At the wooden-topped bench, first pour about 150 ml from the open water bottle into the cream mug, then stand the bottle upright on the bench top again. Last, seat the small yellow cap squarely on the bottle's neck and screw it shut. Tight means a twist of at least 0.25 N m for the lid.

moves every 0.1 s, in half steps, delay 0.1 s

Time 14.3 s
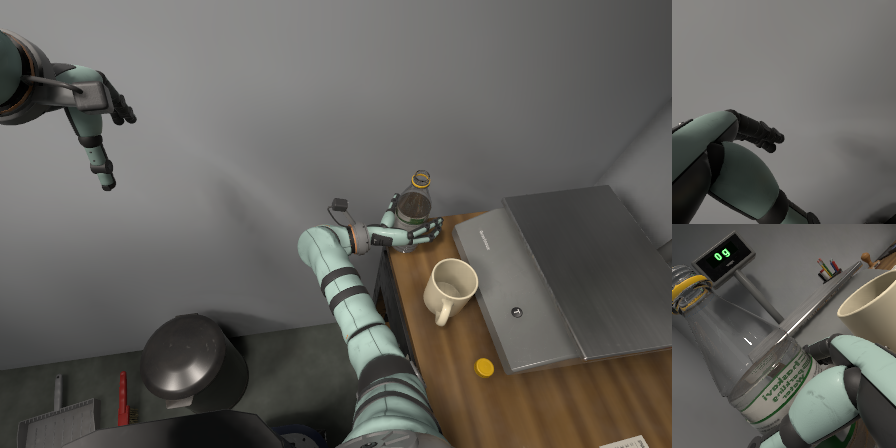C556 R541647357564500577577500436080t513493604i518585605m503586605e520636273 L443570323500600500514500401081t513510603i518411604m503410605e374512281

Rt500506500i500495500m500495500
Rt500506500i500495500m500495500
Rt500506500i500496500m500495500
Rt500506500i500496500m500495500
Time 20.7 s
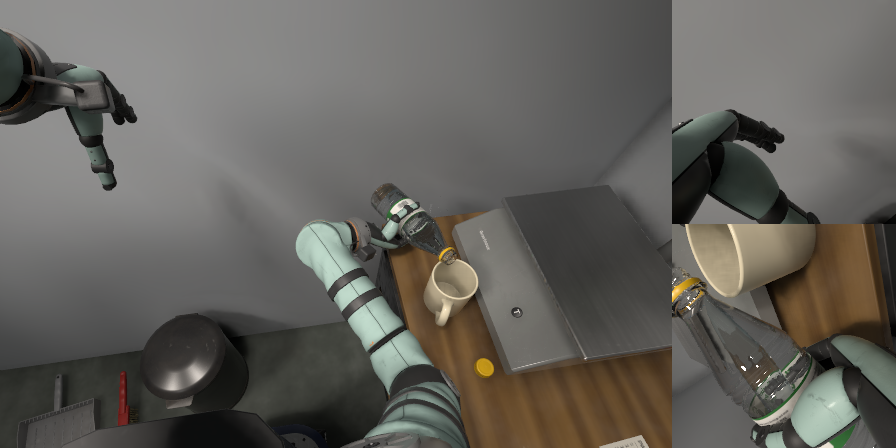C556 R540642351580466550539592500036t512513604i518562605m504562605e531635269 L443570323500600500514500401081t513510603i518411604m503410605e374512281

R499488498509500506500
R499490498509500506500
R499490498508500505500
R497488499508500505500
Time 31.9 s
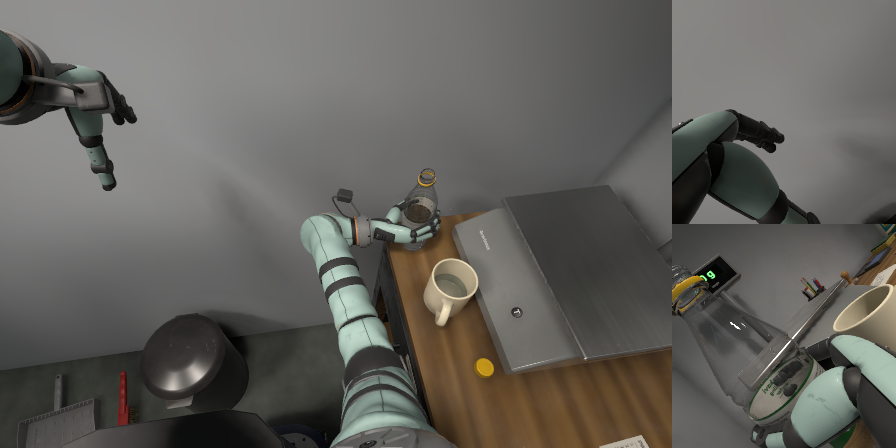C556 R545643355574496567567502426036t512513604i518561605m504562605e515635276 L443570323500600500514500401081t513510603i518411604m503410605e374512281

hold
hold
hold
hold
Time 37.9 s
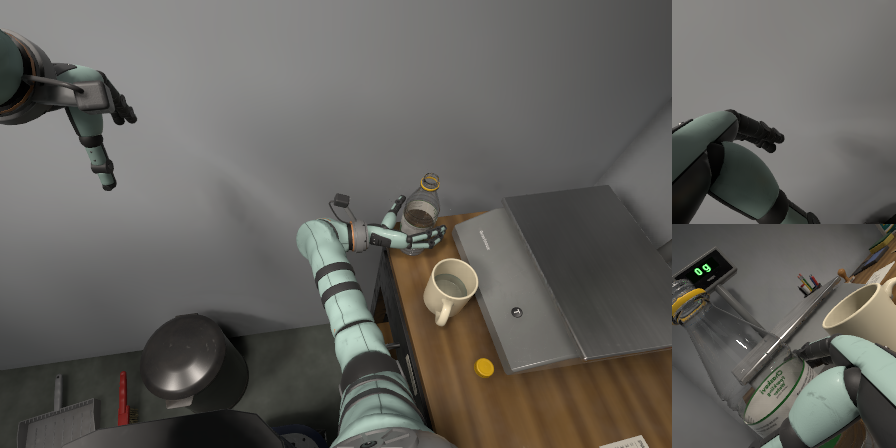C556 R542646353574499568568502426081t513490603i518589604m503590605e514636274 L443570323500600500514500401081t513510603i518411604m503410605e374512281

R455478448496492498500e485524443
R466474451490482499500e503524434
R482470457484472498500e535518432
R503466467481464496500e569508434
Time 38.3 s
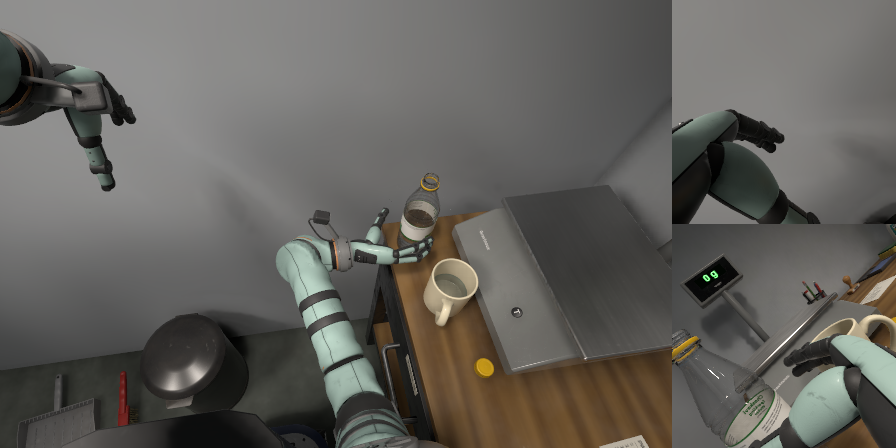C556 R533641343566503575575498434081t513490603i518589604m503590605e512641261 L443570322500600500514500401081t513510603i518411604m503410605e374512281

R515464476478456495500e593498438
R521464482476452496500e606486444
R524464482475452497500e613472451
R524464482475452497500e618456458
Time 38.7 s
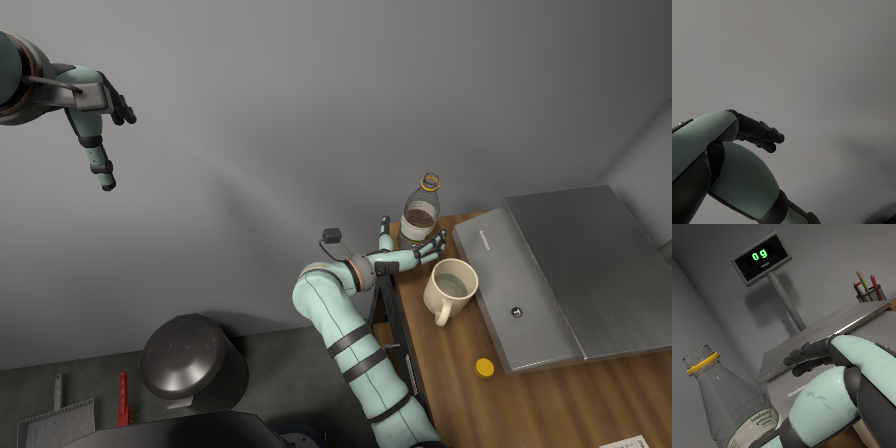C556 R536635339538517591592487464081t513490603i518589604m503590605e531640247 L443570322500600500514500401081t513510603i518411604m503410605e374512281

R522464483476452496500e621438463
R522464483476452496500e623418469
R524466482476452496500
R523470480479452497500
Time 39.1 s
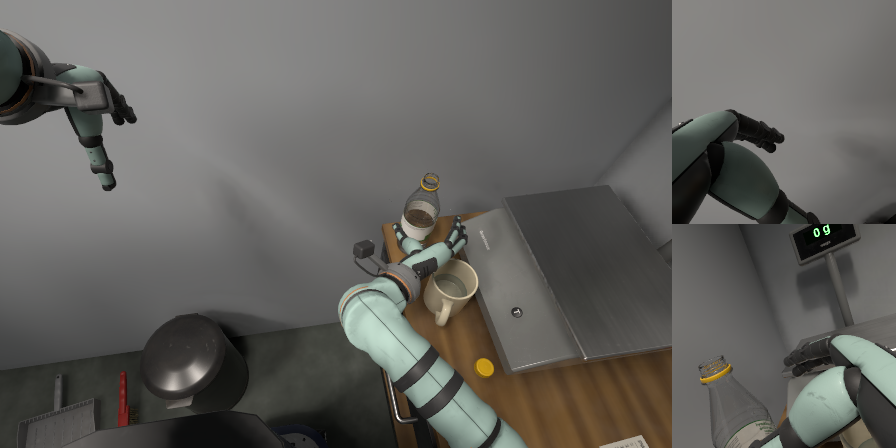C556 R540628336504534594598482502081t513490603i518589604m503590605e558627238 L443570322500600500514500401081t513510603i518411604m503410605e374512281

R521474477481452500500
R520478473486452504500
R518484469490450506500e560342457
R516492466494448509500e533368448
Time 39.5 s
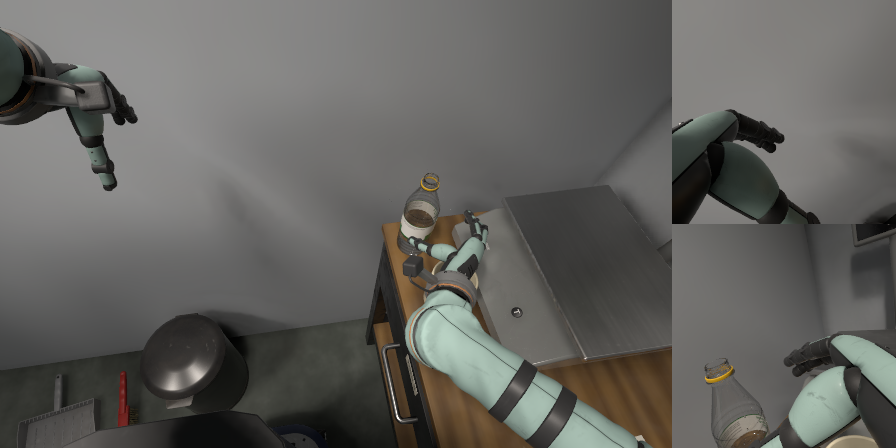C556 R545624329466546582589486544081t513490603i518589604m503590605e583588228 L443570322500600500514500401081t513510603i518411604m503410605e374512281

R514498463496448512500e507418434
R515502457499448513500e485480417
R516506454500448514500e467538400
R517510453501450513500e451580413
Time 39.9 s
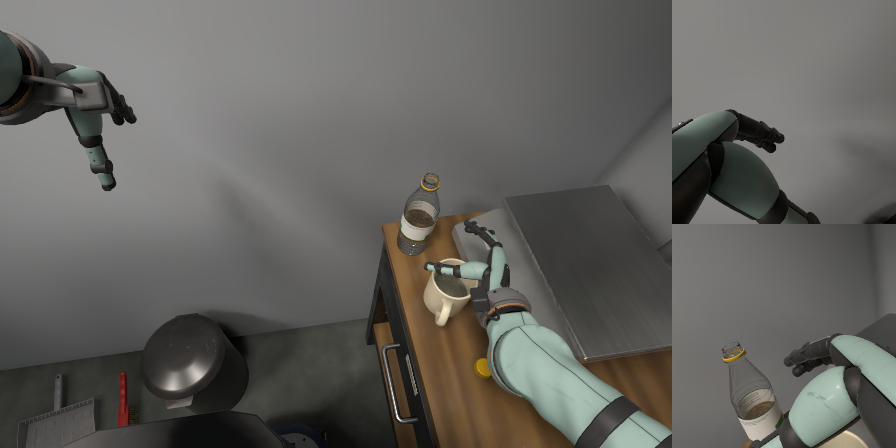C556 R547624322437543564569494572081t513490603i518589604m503590605e583578216 L443570323500600500514500401081t513510603i518411604m503410605e374513281

R515510457502452511500e448594441
R513508465506458501500
R510506475508466490500
R507502486514474477500e479542501
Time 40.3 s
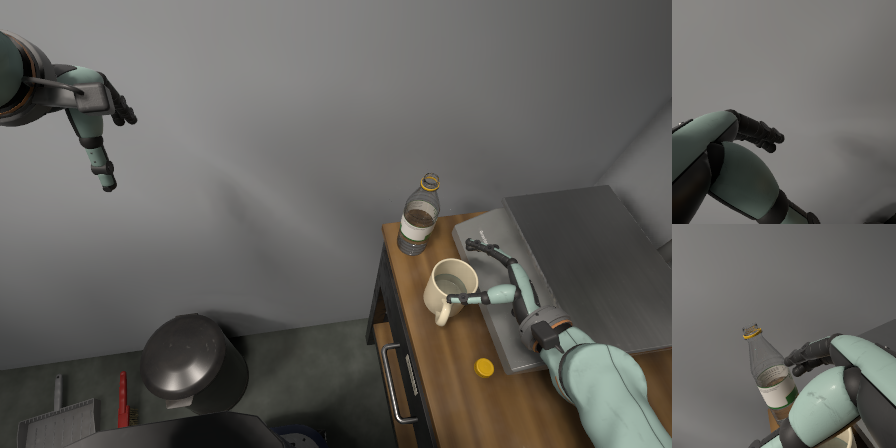C556 R550626313417539541542494590081t513490603i518589604m503590605e572595203 L443570322500600500514500401081t513510603i518411604m503410605e374513281

R508502495517482468500e485530503
R511502498517490460500
R511502495517492453500
R511506488512490452500
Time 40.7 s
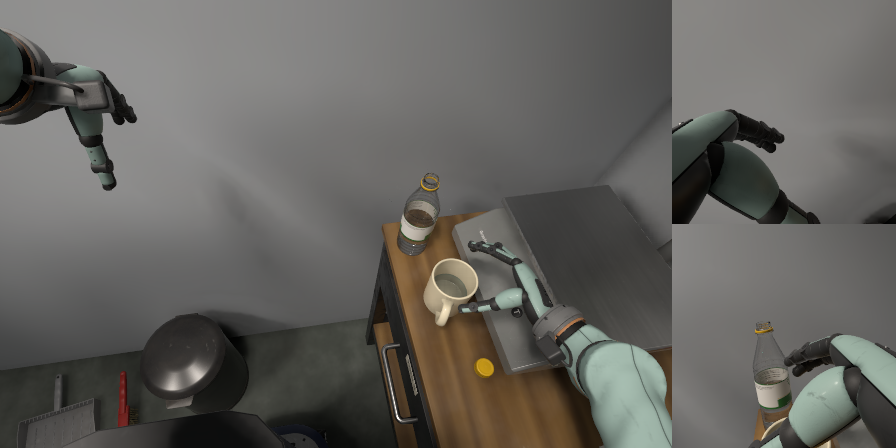C556 R553628312425555537527475593081t513490603i518589604m503590605e569601203 L443570323500600500514500401081t513510603i518411604m503410605e374512281

R515510479503488453500
R517516468495486451500
R518520458489484453500
R521522451484482453500
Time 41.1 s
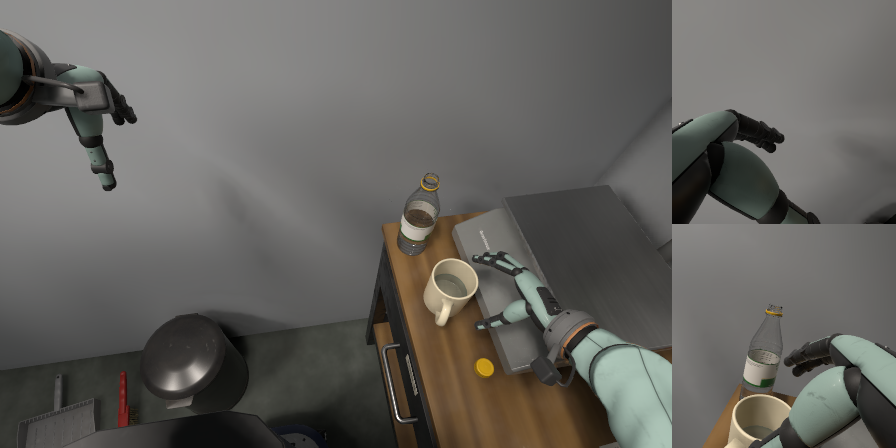C556 R557632306446579531507468594081t513490603i518589604m503590605e570597200 L443570323500600500514500401081t513510603i518411604m503410605e374512281

R519524448481480453500
R519522448480482454500e509452487
R516522451482484457500e496480483
R515526460483486463500e491504487
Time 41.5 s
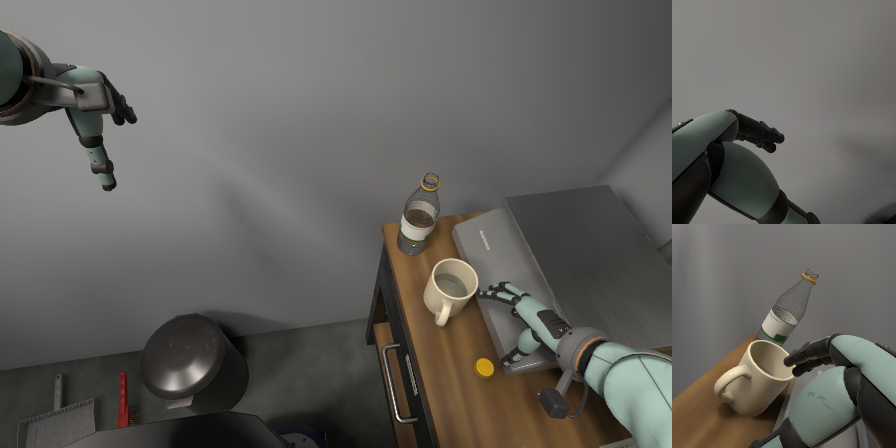C556 R563639295474596513485483597081t513490603i518589604m503590605e573585197 L443570322500600500514500401081t513510603i518411604m503410605e374512281

R511530469487488468500e490516492
R506538480489490476500e488530496
R501544490491494482500e491534504
R498542497494496487500
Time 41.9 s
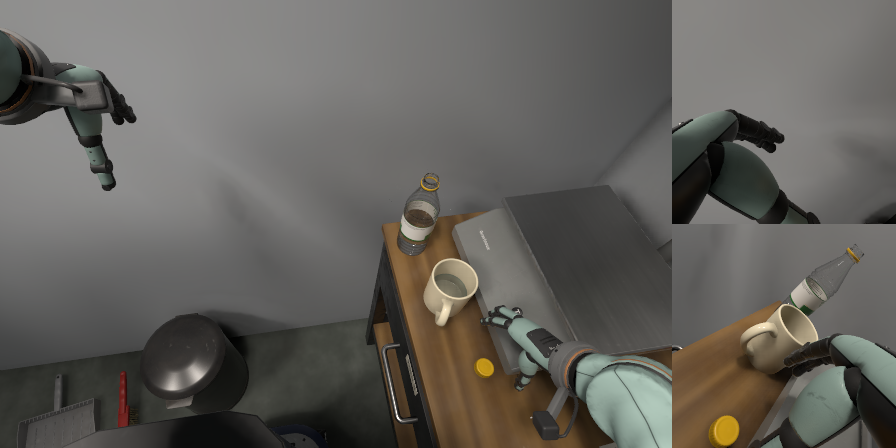C556 R566647289495600502474496597081t513490603i518589604m503590605e570588194 L443570322500600500514500401081t513510603i518411604m503410605e374513281

R497532499496496491500
R497516499
hold
hold
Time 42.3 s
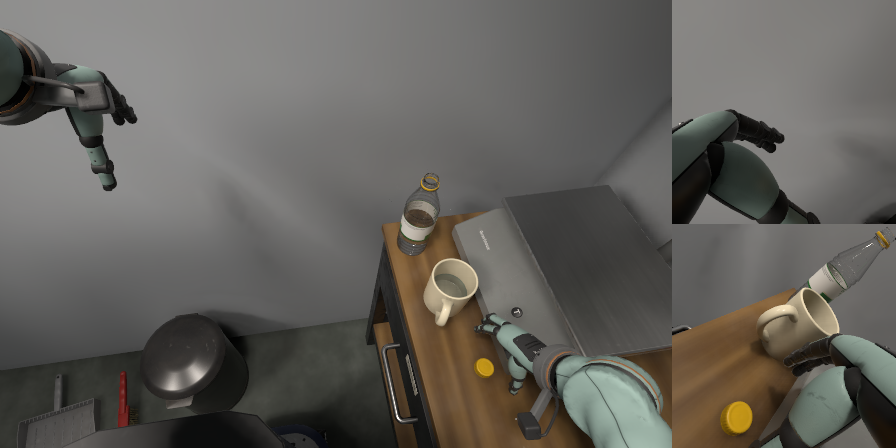C556 R566653289501600500472500596081t513490603i518589604m503590605e570593196 L443570323500600500514500401081t513510603i518411604m503410605e374513281

hold
hold
R499498498
hold
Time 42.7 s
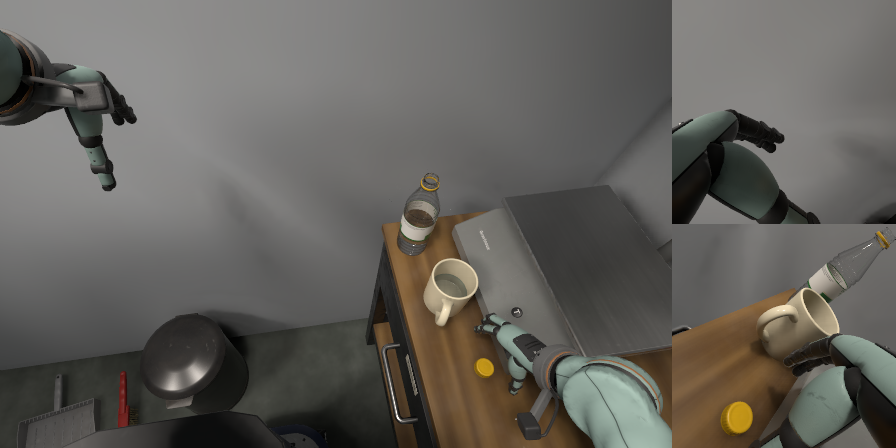C556 R566653288501600500472500596081t513490603i518589604m503590605e570593196 L443570322500600500514500401081t513510603i518411604m503410605e374512281

hold
hold
hold
hold
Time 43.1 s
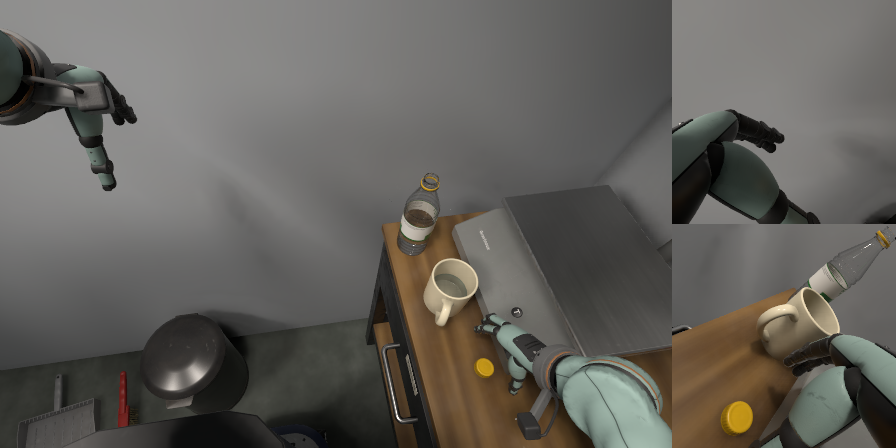C556 R566653288500600500472500596081t513490603i518589604m503590605e570593196 L443570322500600500514500401081t513510603i518411604m503410605e374513281

hold
hold
hold
hold
